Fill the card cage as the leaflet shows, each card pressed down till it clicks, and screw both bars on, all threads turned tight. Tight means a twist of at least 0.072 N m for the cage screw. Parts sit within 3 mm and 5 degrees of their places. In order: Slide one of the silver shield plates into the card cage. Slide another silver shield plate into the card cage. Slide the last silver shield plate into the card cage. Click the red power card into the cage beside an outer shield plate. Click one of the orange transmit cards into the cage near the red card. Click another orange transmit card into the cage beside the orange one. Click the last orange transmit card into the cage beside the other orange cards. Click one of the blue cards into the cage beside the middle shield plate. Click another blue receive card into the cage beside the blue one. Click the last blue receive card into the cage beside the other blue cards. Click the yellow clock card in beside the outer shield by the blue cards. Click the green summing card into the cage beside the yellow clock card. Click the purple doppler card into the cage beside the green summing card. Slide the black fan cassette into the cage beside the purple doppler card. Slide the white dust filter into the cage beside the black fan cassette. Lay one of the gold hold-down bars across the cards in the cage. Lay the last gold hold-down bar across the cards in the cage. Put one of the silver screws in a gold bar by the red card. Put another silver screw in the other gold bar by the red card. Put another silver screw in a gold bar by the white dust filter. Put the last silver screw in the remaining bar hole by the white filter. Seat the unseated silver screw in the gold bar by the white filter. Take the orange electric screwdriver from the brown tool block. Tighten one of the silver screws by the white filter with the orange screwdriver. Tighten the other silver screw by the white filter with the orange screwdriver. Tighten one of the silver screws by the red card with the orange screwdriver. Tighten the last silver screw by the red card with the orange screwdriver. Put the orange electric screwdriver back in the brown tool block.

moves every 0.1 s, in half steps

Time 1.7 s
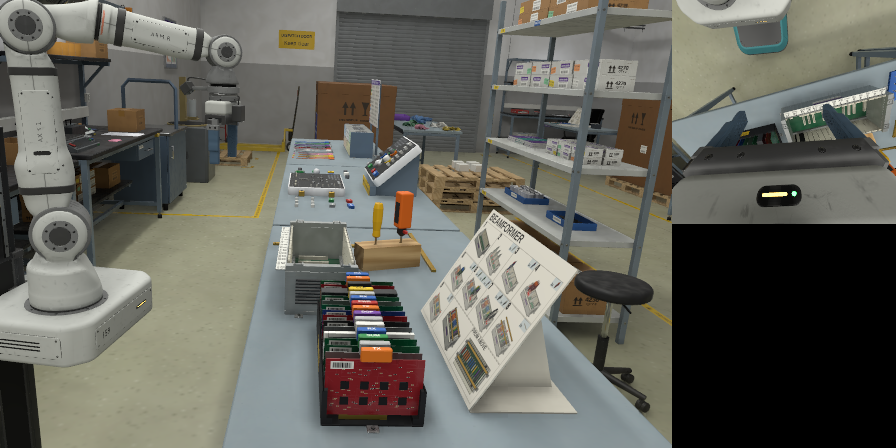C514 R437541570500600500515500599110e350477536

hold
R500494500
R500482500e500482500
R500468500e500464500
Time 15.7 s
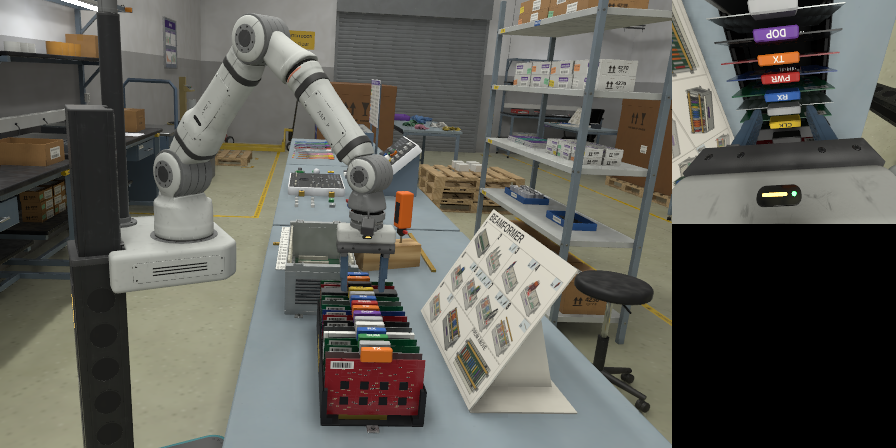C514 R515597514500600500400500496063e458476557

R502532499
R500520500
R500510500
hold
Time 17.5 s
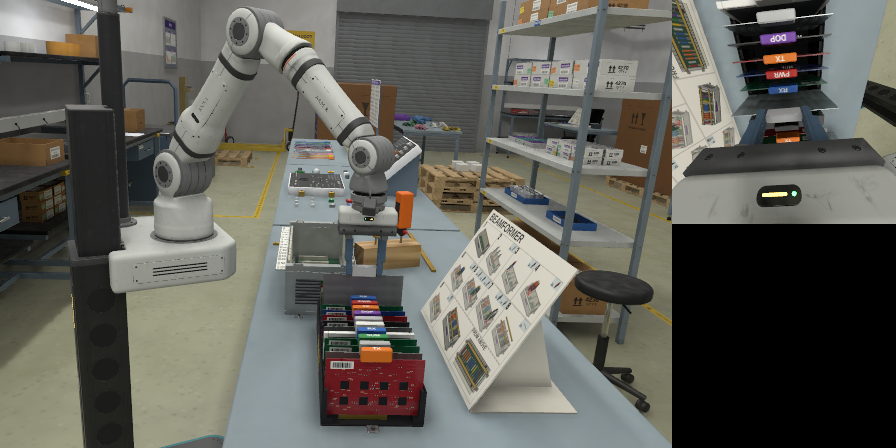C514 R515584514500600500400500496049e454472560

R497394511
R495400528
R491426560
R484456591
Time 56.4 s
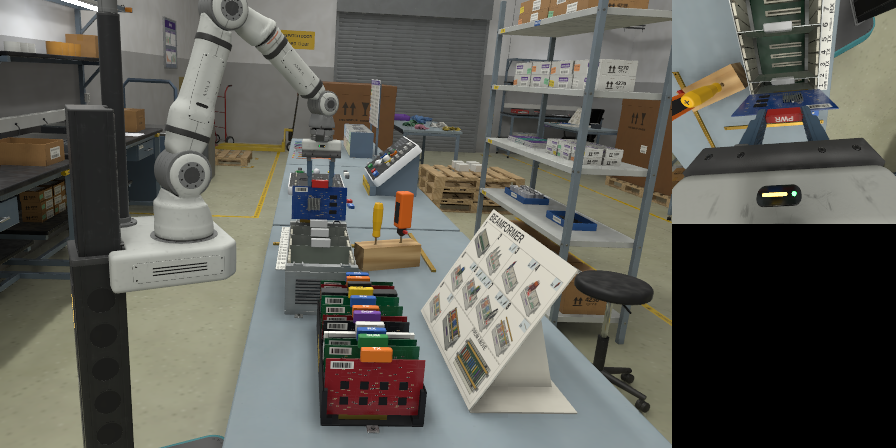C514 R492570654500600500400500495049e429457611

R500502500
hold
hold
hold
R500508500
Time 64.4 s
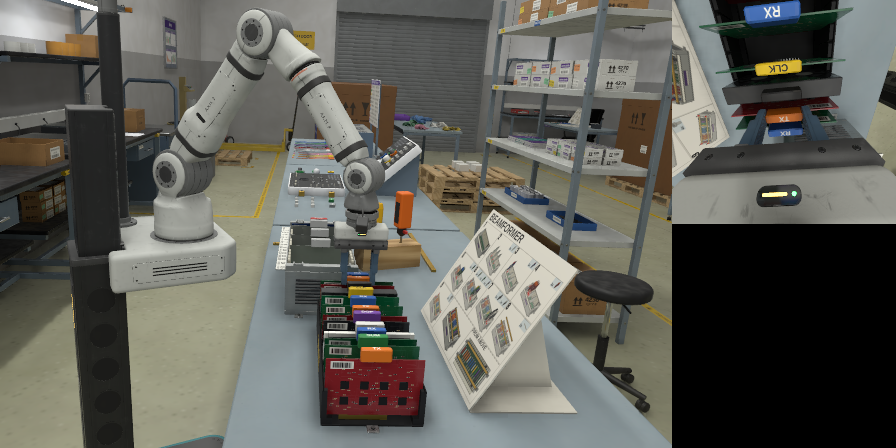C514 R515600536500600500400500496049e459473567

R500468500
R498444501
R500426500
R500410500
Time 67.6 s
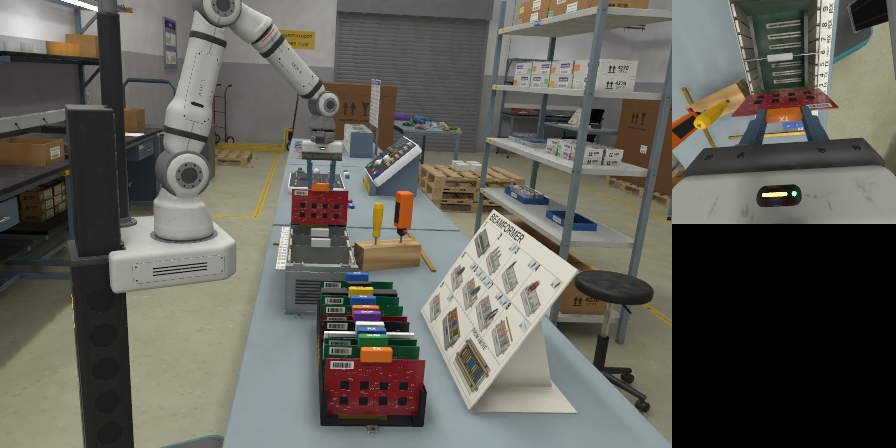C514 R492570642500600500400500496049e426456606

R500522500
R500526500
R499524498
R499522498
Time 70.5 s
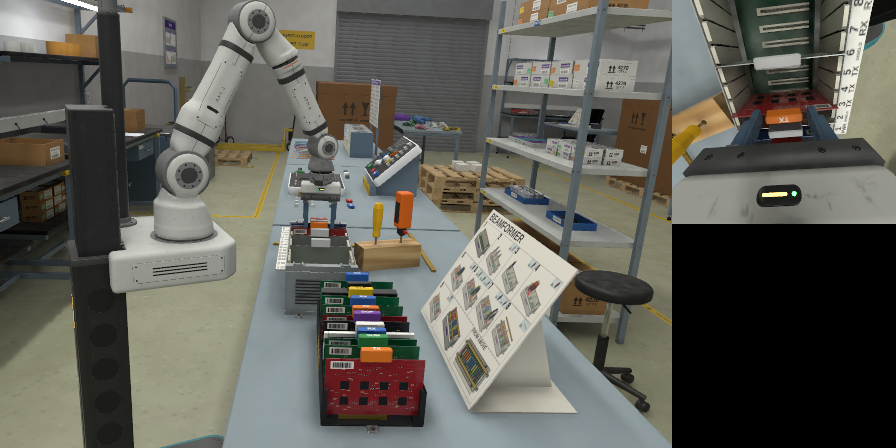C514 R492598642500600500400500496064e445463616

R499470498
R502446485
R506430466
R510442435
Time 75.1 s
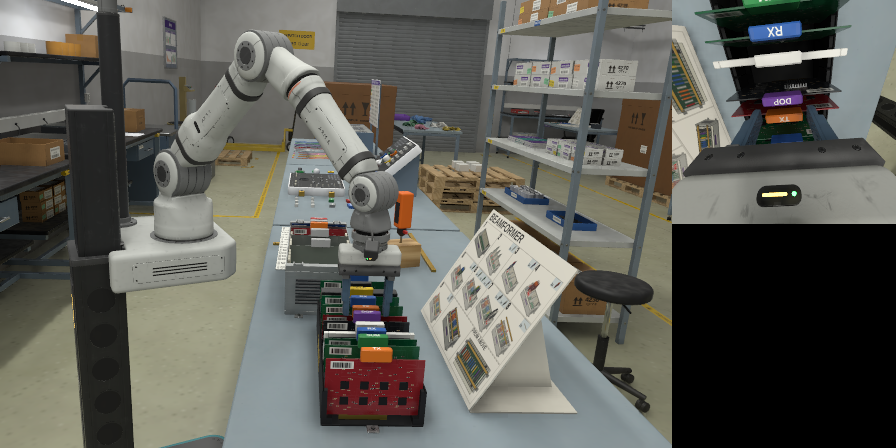C514 R516600496500600500400500496064e461485546

R500500500500500500460
R498498501500500500460
R500498500500500500460
R500500500500500500490
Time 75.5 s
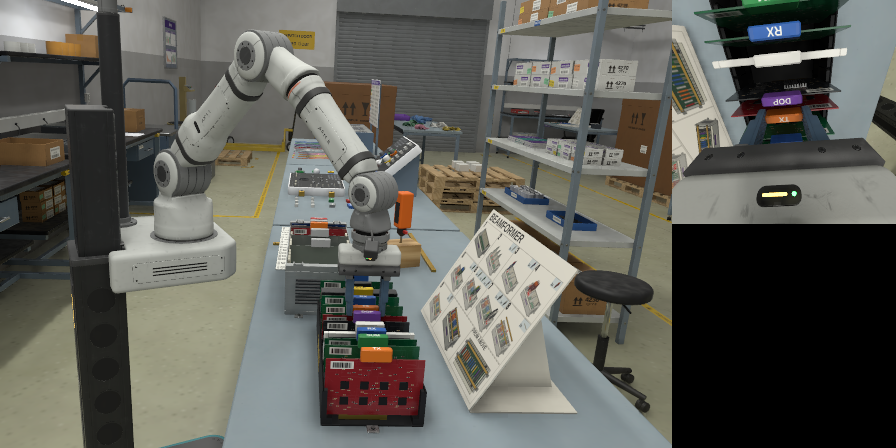C514 R516600496500600500400500496049e461485546

R500492500500500500490
R500478500500500500490
R500456500
R500436500
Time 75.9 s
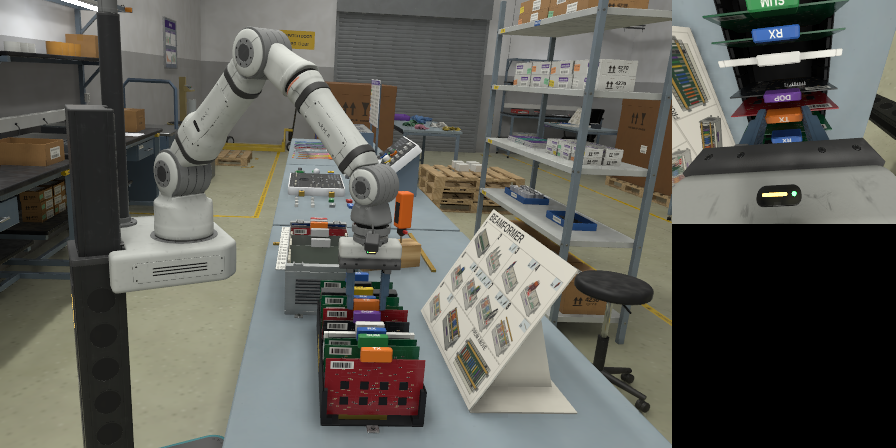C514 R516597496500600500400500496049e459483547

R500418500
R500406500
R499398504
R497396513
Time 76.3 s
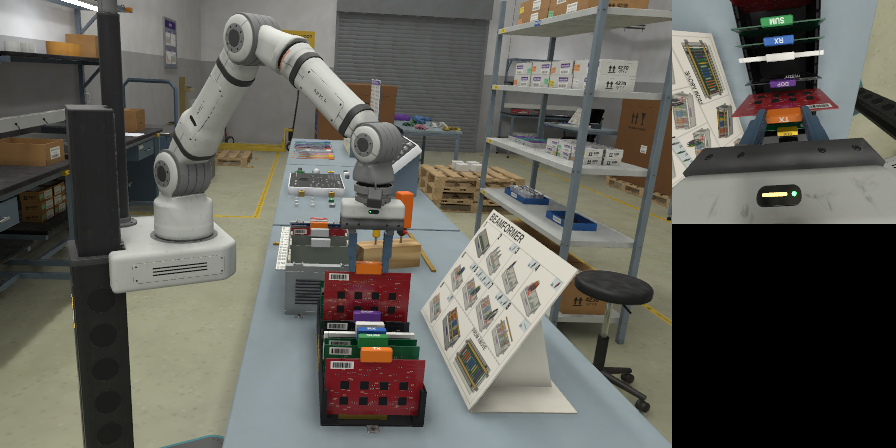C514 R516576496500600500400500496049e454476553

R493410537
R489436571
R485464595
R482484604
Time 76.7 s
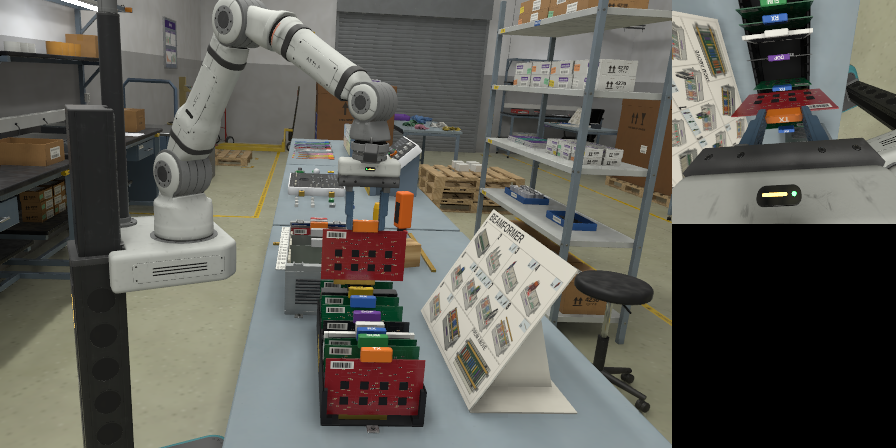C514 R514561510500600500400500496049e446467564

R480496606
R483500608
R483500608
R480500606
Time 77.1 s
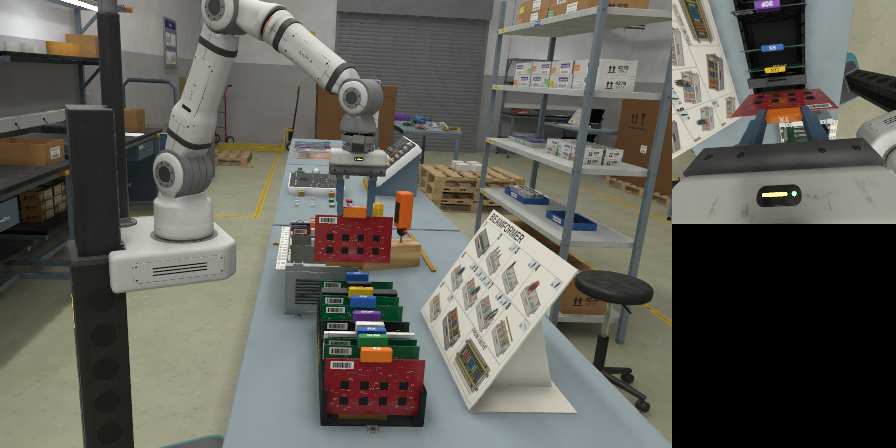C514 R510561534500600499400500496049e438460577

R480500606
R483498608
R483498608
R483500608
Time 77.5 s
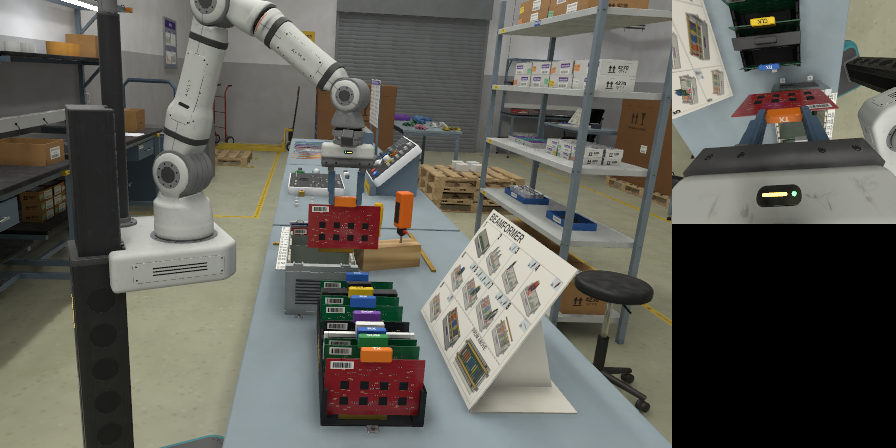C514 R506561557500600499400500496049e429456587

R482500606
R482498606
R483498608
R483500608
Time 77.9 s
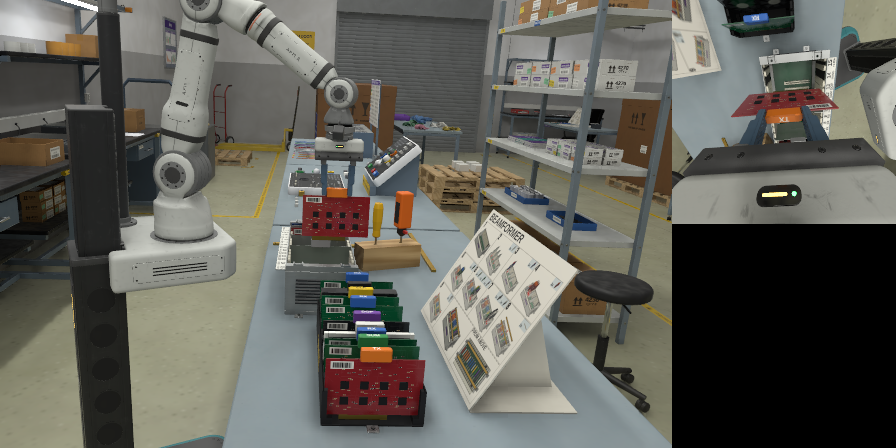C514 R502561581500600499400500496049e422454593

R483500608
R483500608
R483498608
R484498607
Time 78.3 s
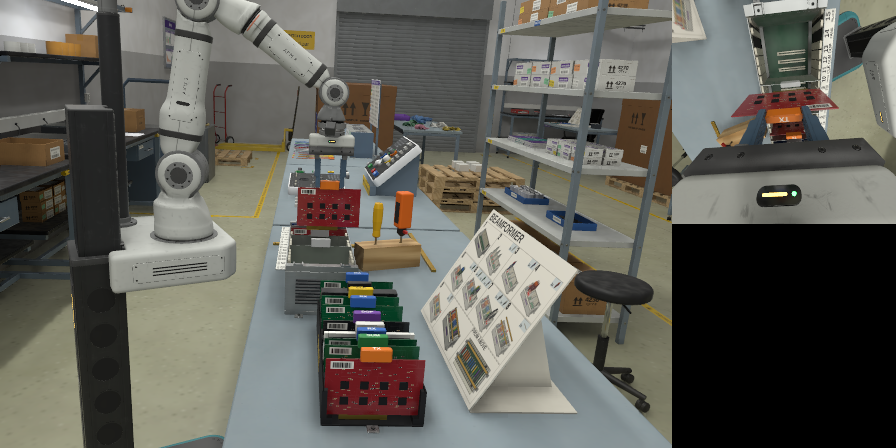C514 R498561605500600499400500496049e418454597

R484500607
R483502608
R485514601
R488532588
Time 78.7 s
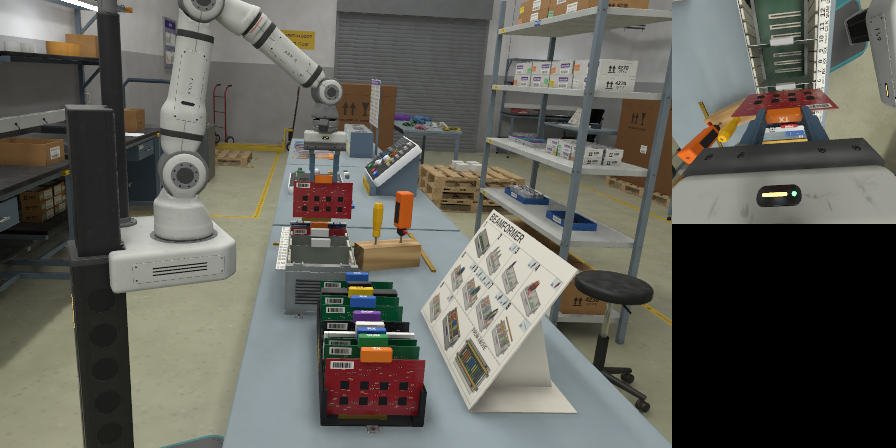C514 R494562628500600499400500496049e419454600

R493542562
R497538530
R500526508
R500512500
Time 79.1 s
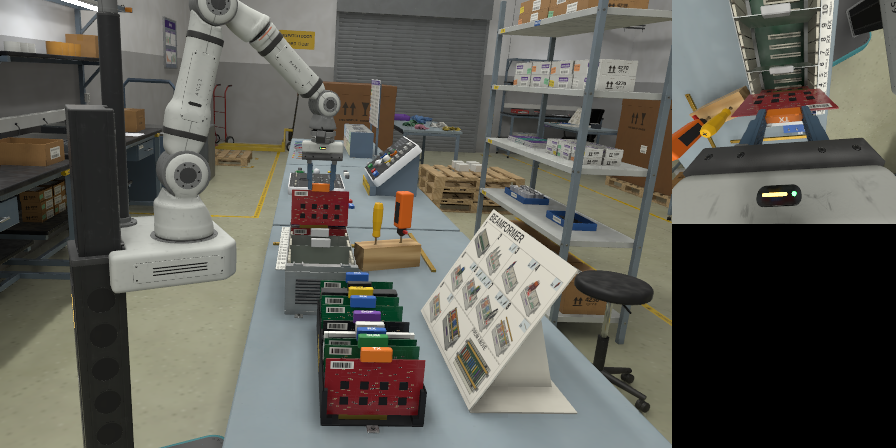C514 R493569636500600500400500496049e425455604

hold
hold
hold
R500510500
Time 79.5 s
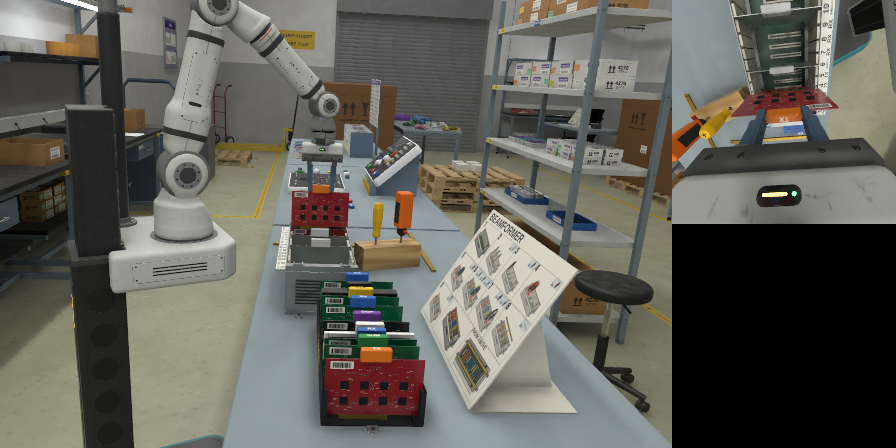C514 R493570636500600500400500496049e425455604

R500522500
R500526500
R499522498
R499520498
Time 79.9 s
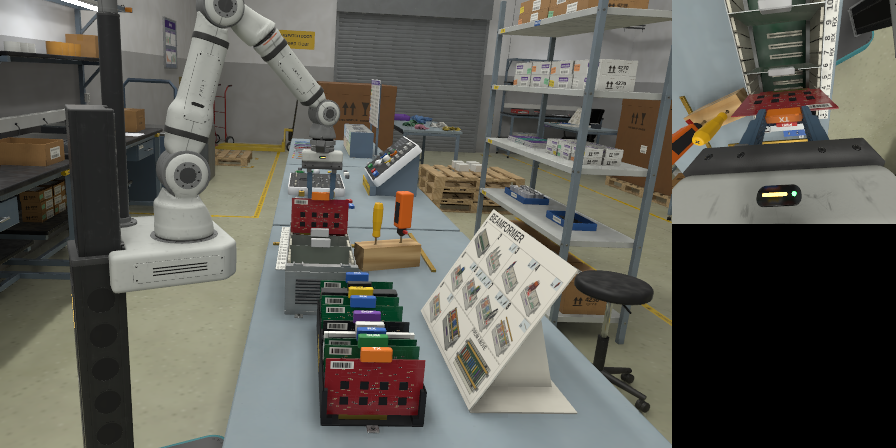C514 R493576636500600500400500496049e428456605

R500522500
R500530500
R500538500
R500550500
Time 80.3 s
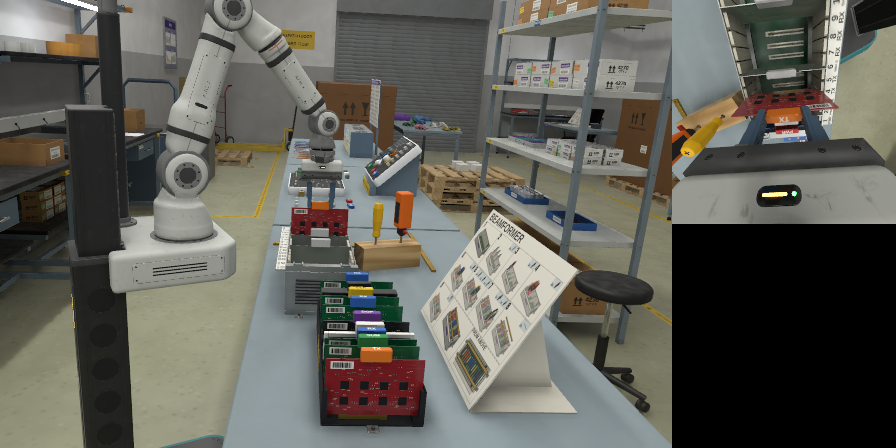C514 R493583636500600500400500496049e433457608

R500558500
R500558500
R500550500
R499536498
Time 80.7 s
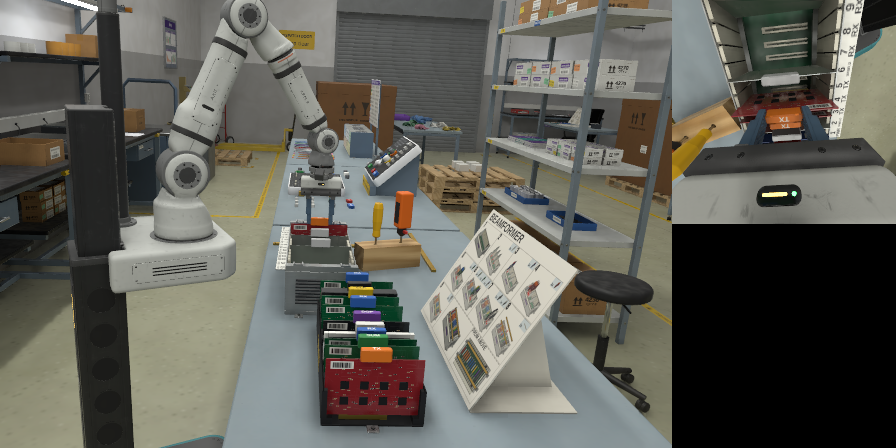C514 R493594636500600500400500496049e442461612

R499526498
R500522500
R500520500
R501520498
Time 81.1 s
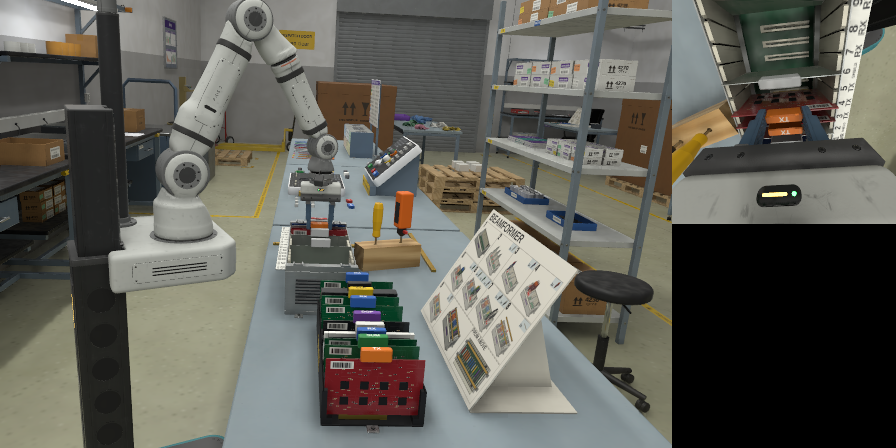C514 R493598636500600500400500496049e445462613

R501520498
R500516500
hold
hold
R500508500
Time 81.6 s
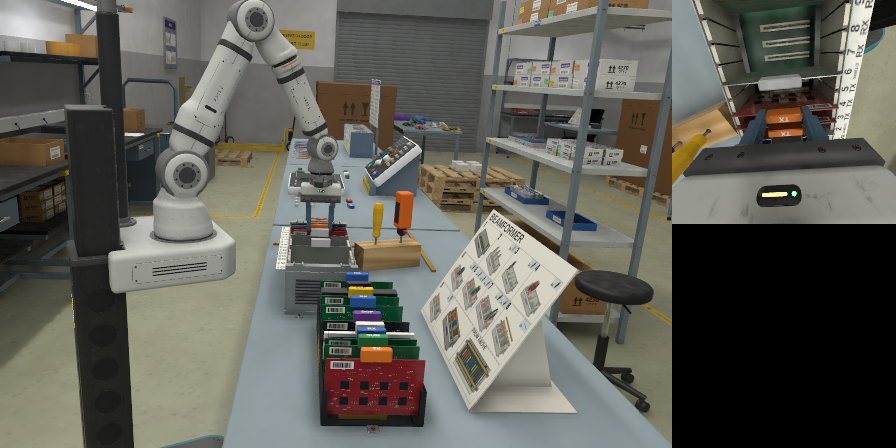C514 R493599636500600500400500496049e445463614

R499502498500500500515
R499500498
hold
R502500499
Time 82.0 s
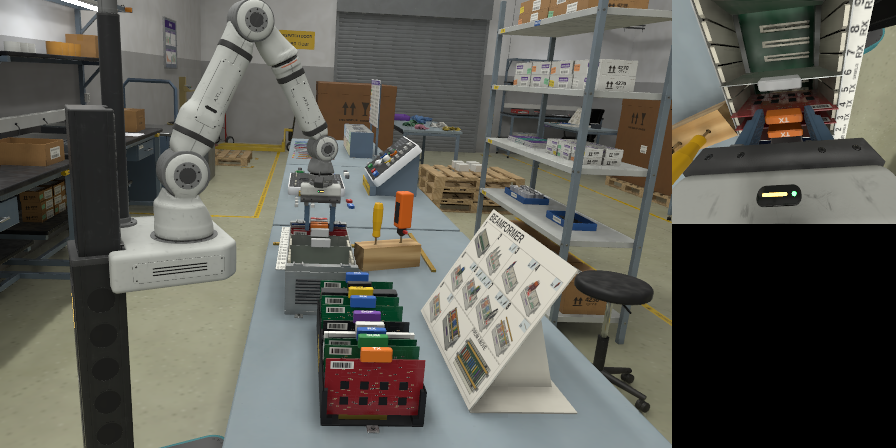C514 R493599636500600500400500496061e445463613

hold
hold
R500496500
R500484500
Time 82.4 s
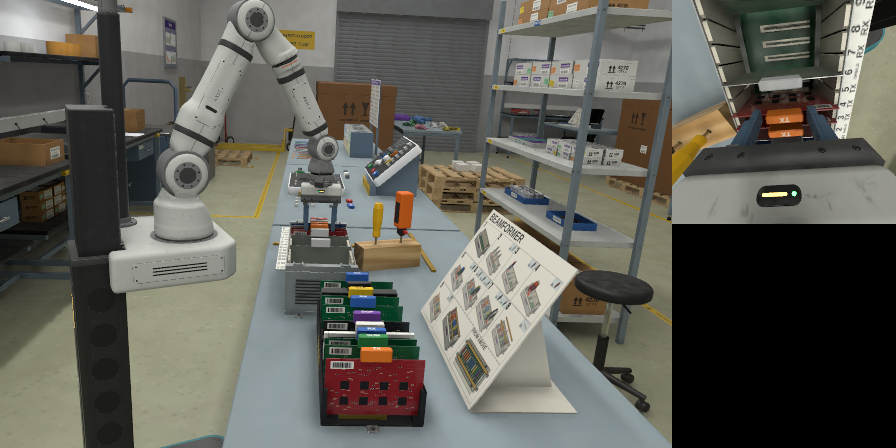C514 R493599636500600500400500496064e445463613

R499470498
R500446484
R504430466
R508442436
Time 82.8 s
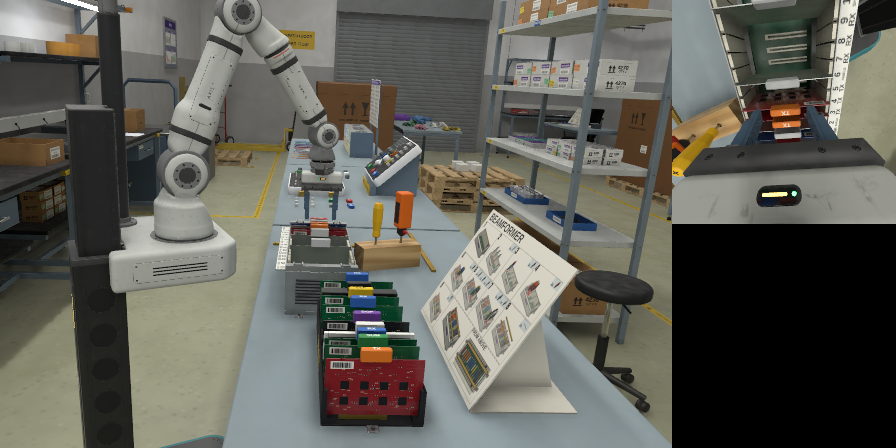C514 R493588632501600501400501496064e436458608

R512466410
R515486397
R516496393
R513500391
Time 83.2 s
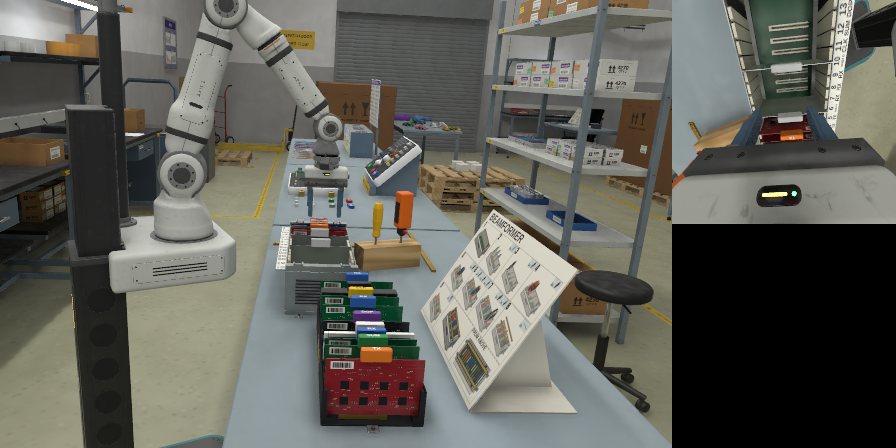C514 R496583611500600501400500496064e432457600

R514502393
R516502393
R515502391
R515502391
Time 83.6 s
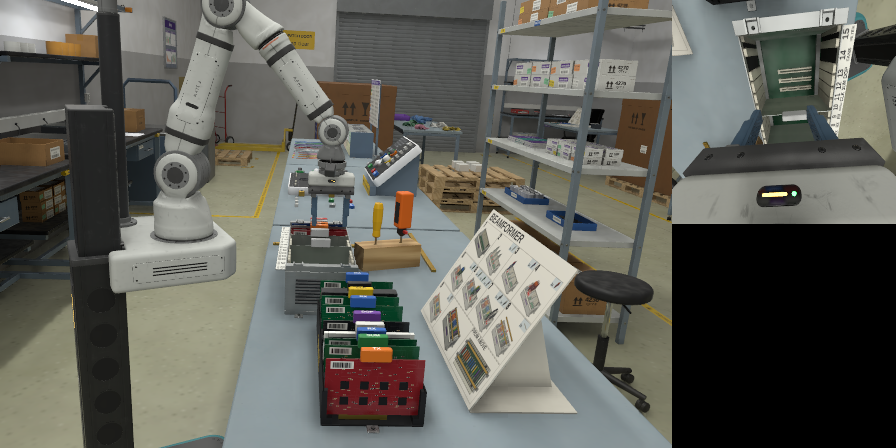C514 R499583587500600501400500496064e434457593

R516502393
R516500393
R515500391
R515502391
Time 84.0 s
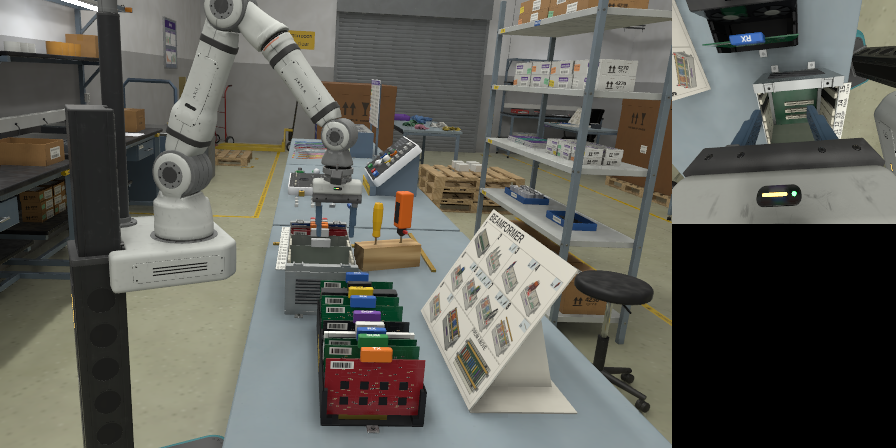C514 R502583567500600501400500496064e439459585

R515502391
R516502393
R516502393
R517502390
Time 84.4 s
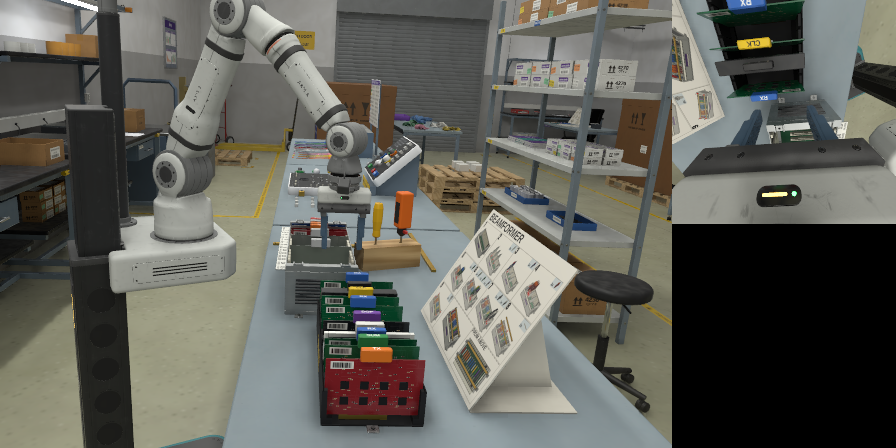C514 R505583540500600501400500496064e444463574

R517502390
R515502391
R516500393
R516500393
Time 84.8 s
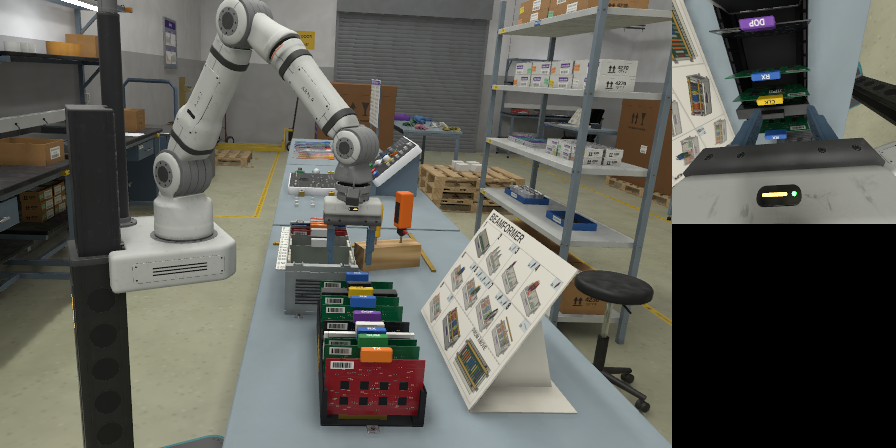C514 R509583516500600501400500496064e449469562

R516502393
R515502391
R515500391
R516500393
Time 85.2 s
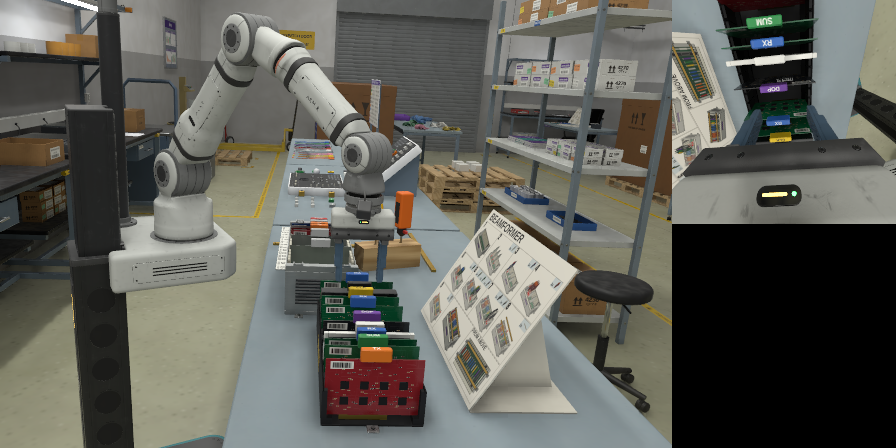C514 R512583492500600501400500496064e454478549

R514504395
R514510395
R514514395498500499500
R515522399
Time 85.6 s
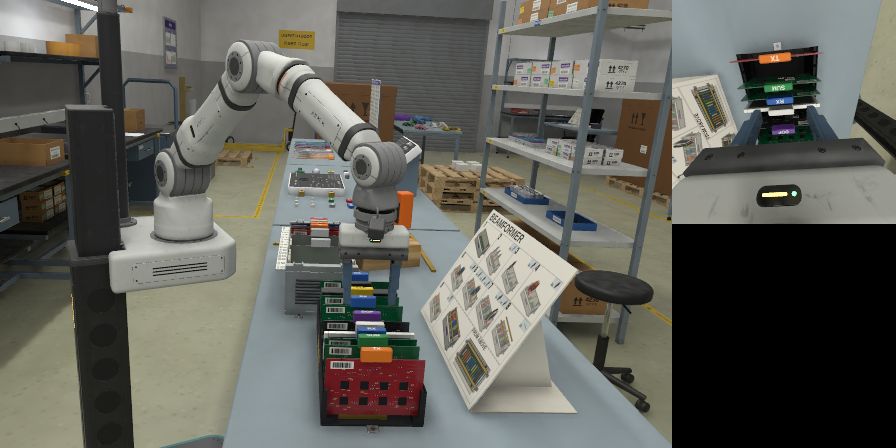C514 R515585469500600501400500496064e458492535

R512530412
R509528438
R506518466
R502508485
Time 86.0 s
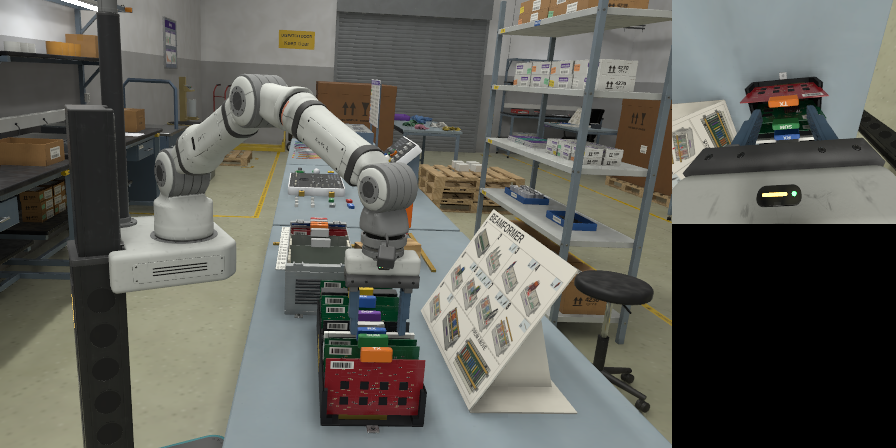C514 R517590455500600500400500496064e461506526

R502502493
R501502498
hold
hold
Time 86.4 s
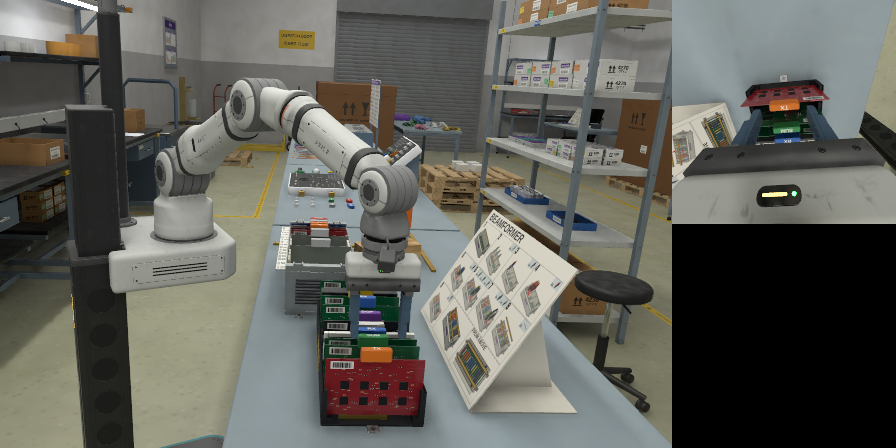C514 R517591454500600500400500496064e462508525

hold
R500508500
R501520502
R499532502
R501538502
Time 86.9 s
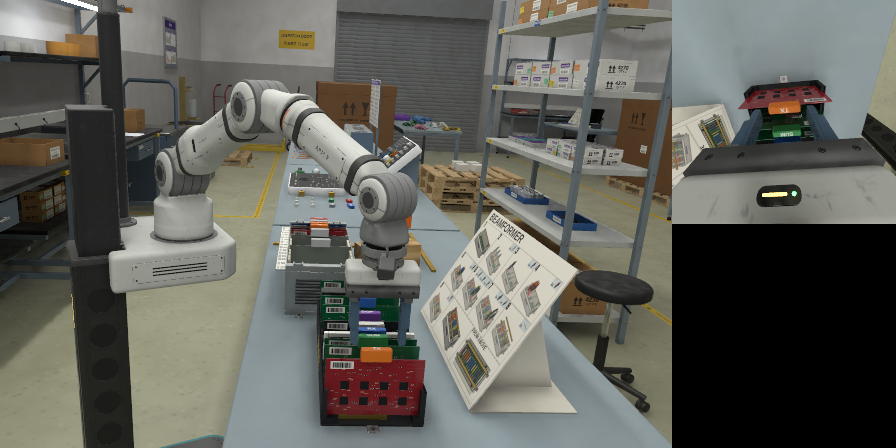C514 R517594454500600500400500496064e462509525

R500534500
R500526500
R500512500
hold
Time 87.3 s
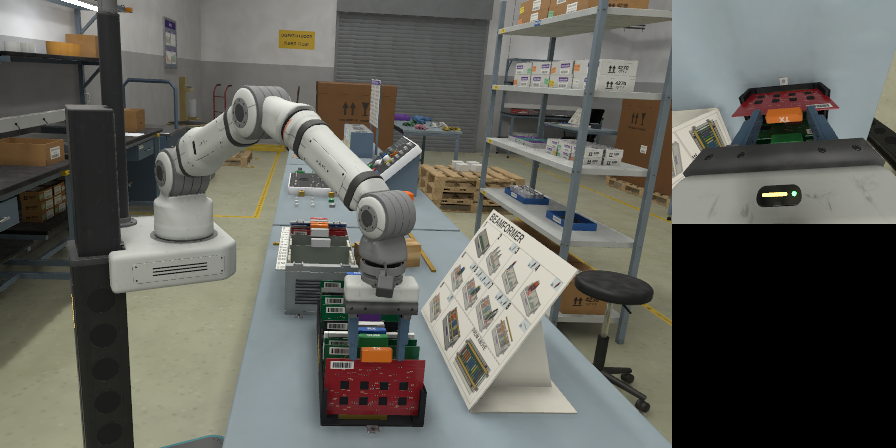C514 R517601454500600500400500496064e463511524

hold
R500500500500500500460
R500500500500500500460
R500500500500500500460
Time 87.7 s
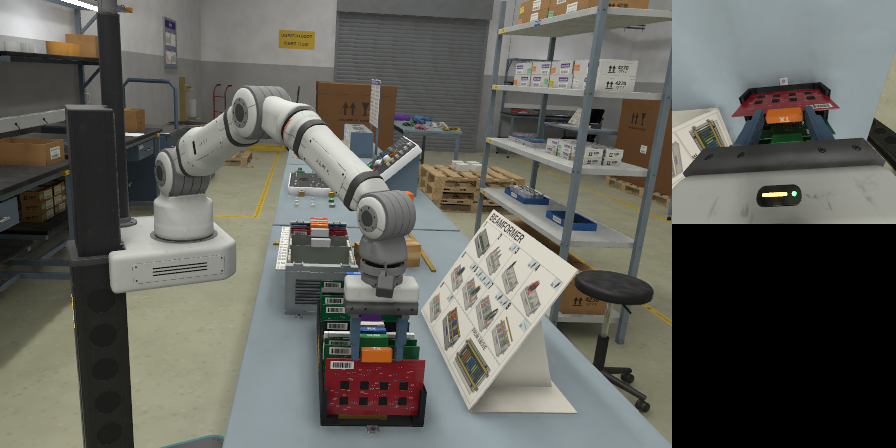C514 R517601454500600500400500496058e463511524

R500498500500500500460
R500500500500500500460
R500500500500500500490
R500492500500500500490
R500478500500500500490
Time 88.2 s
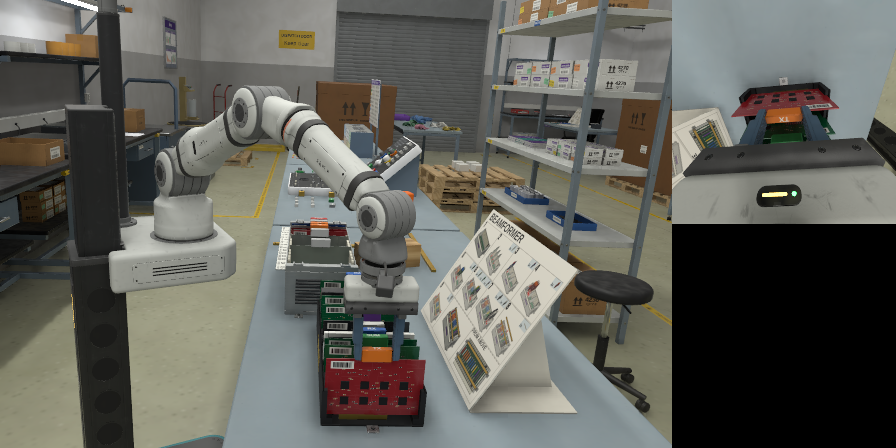C514 R517600454500600500400500496049e463511524

R500456500
R500434500
R500418500
R500406500
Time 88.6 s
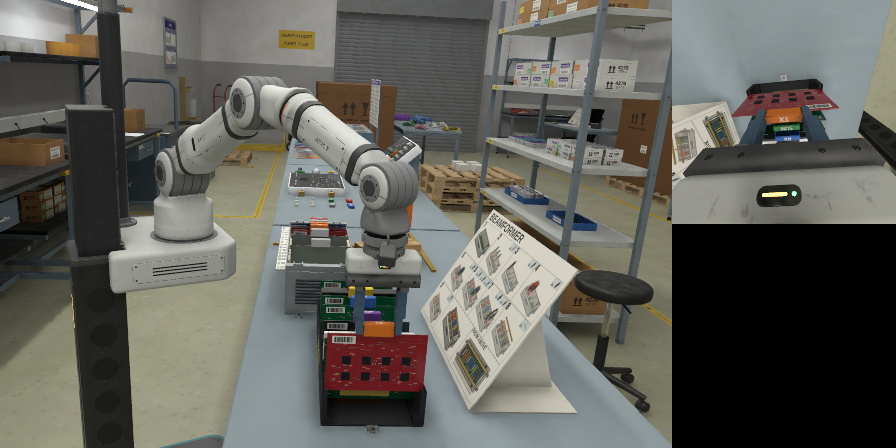C514 R517587454500600500400500496049e461506526

R499398504
R497394513
R495410536
R489436569
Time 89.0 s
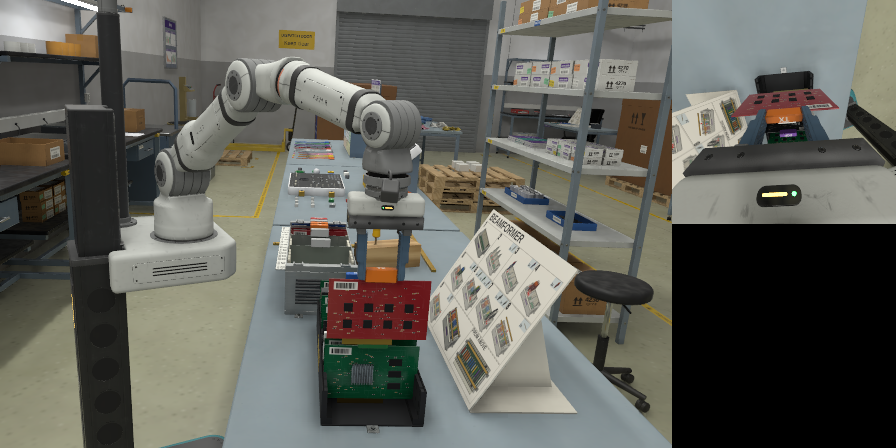C514 R517566458500600500400500496049e458497531

R487462594
R486482607
R485496609
R483500610
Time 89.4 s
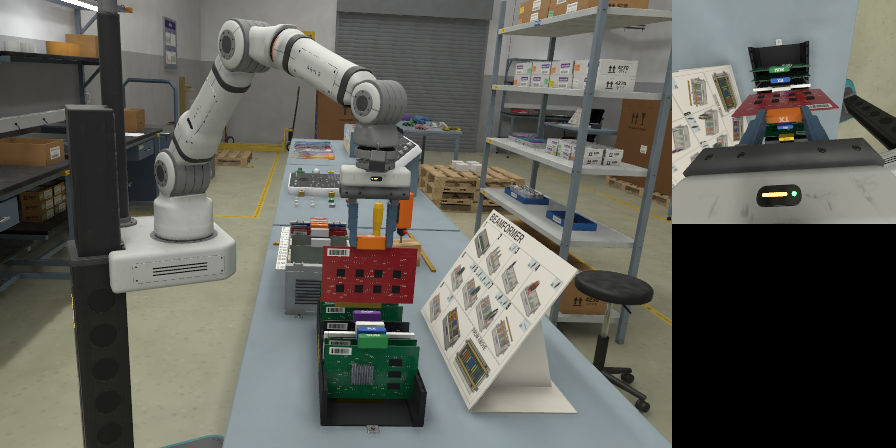C514 R514561480500600499400500496049e452478547

R483498608
R484498607
R486498607
R484498607
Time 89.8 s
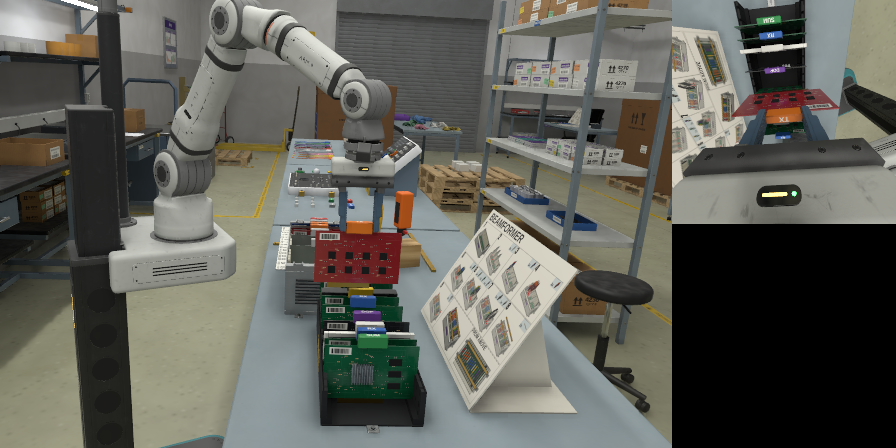C514 R510561504500600499400500496049e445467562

R485498609
R485500609
R484500607
R484498607
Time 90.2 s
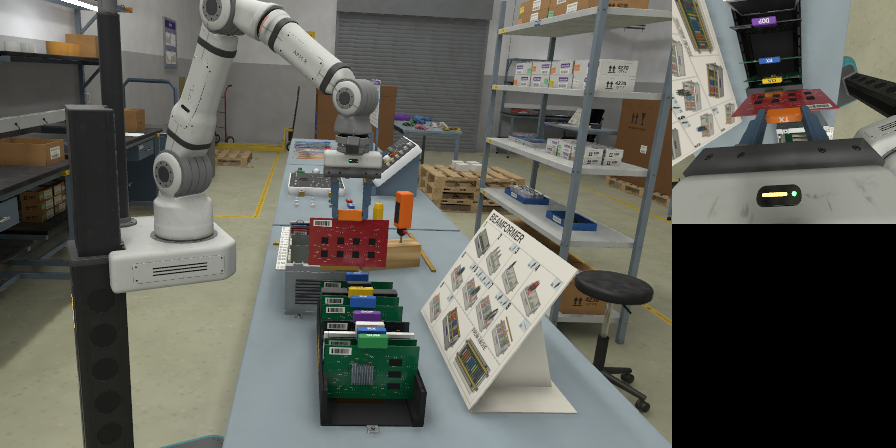C514 R507561527500600499400500496049e437460575

R484498607
R484498607
R484500607
R486500607
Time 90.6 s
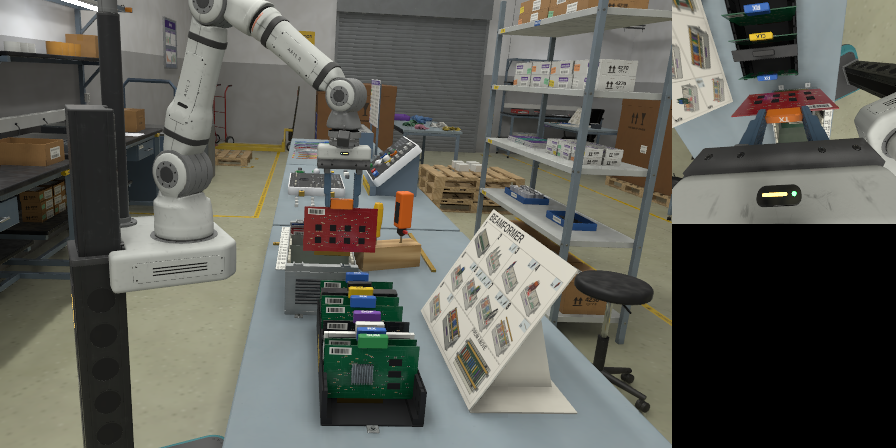C514 R504561551500600499400500496049e429456585

R486498607
R484498607
R484498607
R486498607502498501500
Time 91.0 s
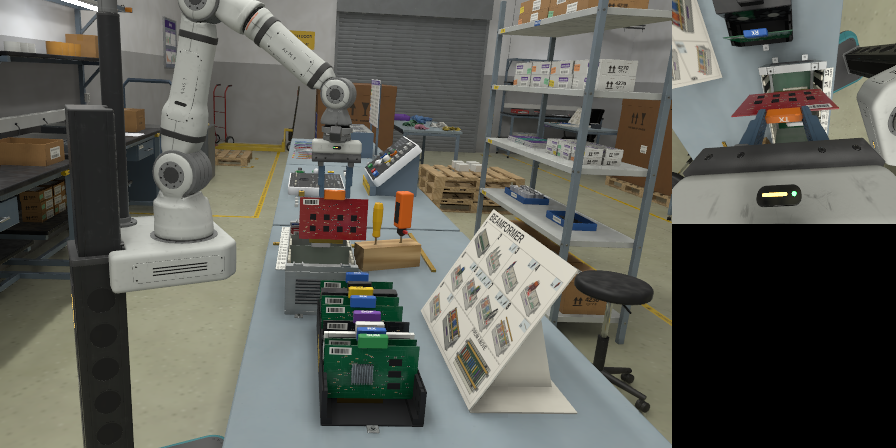C514 R501561572501600499400501496049e421454592

R486498607
R486500607
R487498609
R487498609
